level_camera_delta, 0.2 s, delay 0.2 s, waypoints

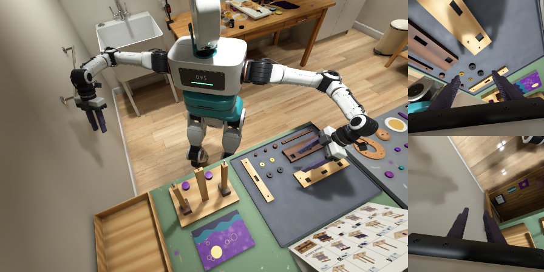R -575 705 585, -9 94 -33, 96 0 -28, 40. L 370 772 405, -48 88 -1, -14 -9 -99, 85. Base. Camera 906, -7 81 59, 100 8 0

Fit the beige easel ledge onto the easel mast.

R500499500500500500500 L610522509506464530500 B499500500
